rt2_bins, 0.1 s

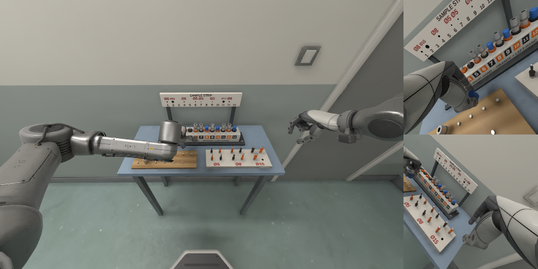R 510 -358 231, 19 7 -98, 92 34 21, 17, tips 15 28 134, 17 73 135, 7 47 80, -11 44 72. L 619 95 67, 7 0 -100, -100 0 -7, 6, tips 16 -34 134, 17 -65 136, 7 -47 72, -11 -44 64. Base. Head 0 43. Camera 137 -1 594, 72 0 -69, 0 -100 0

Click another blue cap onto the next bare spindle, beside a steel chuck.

0 128 128 128 128 128 128 213 128 128 128 128 128 128 128 128 128 128 128 128 143 124 135 128 122 128 255 128 128 128 128 128 128 128 128 128 128 128 127 128 128 128 128 128
